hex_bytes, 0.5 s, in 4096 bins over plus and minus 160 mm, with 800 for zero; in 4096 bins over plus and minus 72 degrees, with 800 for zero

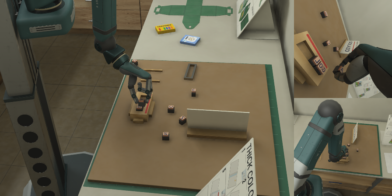R -68 855 1147, 2 87 -49, 99 -8 -12, 11, tips 15 28 124, 16 63 126, 6 45 63. Base. Camera 960, -4 59 80, 100 6 0

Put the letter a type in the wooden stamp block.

B0778F7428E28D66DFFFF800800800800800800800800800800800800
